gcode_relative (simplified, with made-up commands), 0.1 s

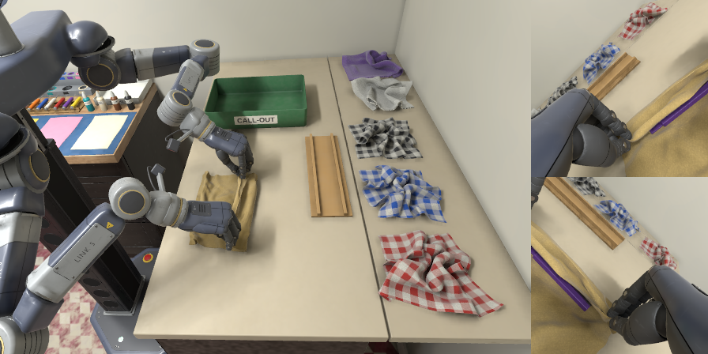R 460 -202 40, 20 5 -98, 96 20 21, 0, tips 13 41 124, 21 49 125, 5 50 127, -13 47 121, -27 49 109. L 472 -1 39, 20 -4 -98, -96 21 -21, 0, tips 15 -41 124, 22 -52 126, 2 -49 125, -12 -47 122, -28 -49 110. Base. Camera 602 -637 641, -7 71 -70, 100 4 -7

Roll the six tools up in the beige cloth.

T1 G91 G1 X-2.1 Y0.1 Z-1.9 A-0.3 B0.9 C0.0 S0.0
T2 G91 G1 X-2.1 Y-0.5 Z-1.3 A0.1 B0.9 C0.0 S0.0
